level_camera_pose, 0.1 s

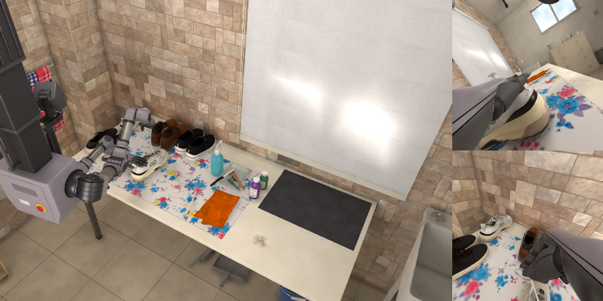R -477 1338 1799, -38 92 10, 38 6 92, 0, tips 11 43 124, 21 49 125, 5 44 63, -12 43 56, -28 40 51. L -530 1546 1640, 41 87 -28, -84 48 26, 32, tips 56 -104 73, 31 -149 89, 5 -153 102, -20 -144 97, -44 -122 86. Base. Camera 2333, 1 64 77, 100 -2 0
R381834700462592510538506592000t500500500i500500500m500500500r500500500l500500500 L368887660541587472416548526032t500500500i500500500m500500500r500500500l500500500 B500500500

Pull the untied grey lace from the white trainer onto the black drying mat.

R379830700461591512536503593000t504508498i499492497m500501499l500501499 L366890658535588470414543526029t494498500i493502501r508513513l502501502
